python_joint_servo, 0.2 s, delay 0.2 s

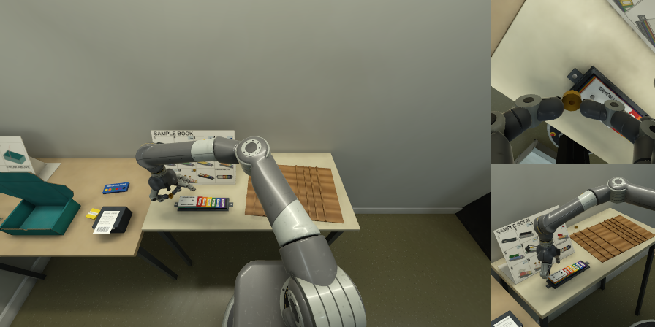R joints -14 83 74 72 129 -91 -17, 500 516 99, -1 2 -100, 62 -79 -2, 17, tips 0 -23 158, 30 103 173, 0 18 160, -30 101 173. Torso joints 886. Base. Camera 18 157 901, 65 0 -76, 1 -100 0
arm.servo_j([-0.247, 1.457, 1.298, 1.261, 2.247, -1.589, -0.298])
arm.gripper.move(0.017)
arm.move_thumb(0.000, -0.023, 0.158)
arm.move_index(0.030, 0.103, 0.173)
arm.move_middle(0.000, 0.018, 0.160)
arm.move_ring(-0.030, 0.101, 0.173)
torso.move(0.886)
base.move(0.000, 0.000, 0.000)

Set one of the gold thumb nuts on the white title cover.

arm.servo_j([-0.185, 1.544, 1.430, 1.303, 2.190, -1.736, -1.044])
arm.gripper.move(0.002)
arm.move_thumb(0.000, -0.020, 0.156)
arm.move_index(0.030, 0.102, 0.173)
arm.move_middle(0.000, 0.013, 0.158)
